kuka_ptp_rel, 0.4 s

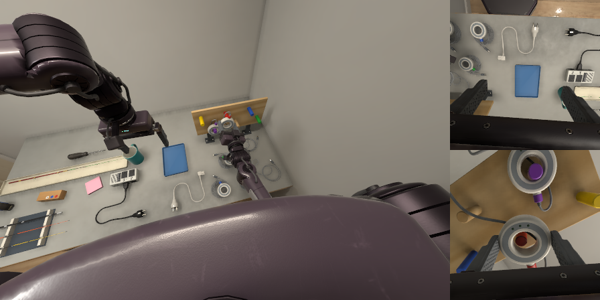R joints -11 -4 -12 91 9 5 20, 590 -123 1055, 100 5 -8, -1 91 42, 74. L joints 130 43 -120 122 -74 23 164, 408 176 1243, 0 0 -100, 0 100 0, 110. Torso joints 945. Camera 120 -12 1639, 49 -10 -87, -21 -98 0

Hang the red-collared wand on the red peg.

R: PTP_REL {A1 4.95, A2 0.27, A3 1.43, A4 -3.62, A5 -1.03, A6 -1.31, A7 1.02}
R: GRIP(64.3)
L: PTP_REL {A1 0.04, A2 0.10, A3 -0.01, A4 0.10, A5 -0.02, A6 -0.02, A7 0.00}
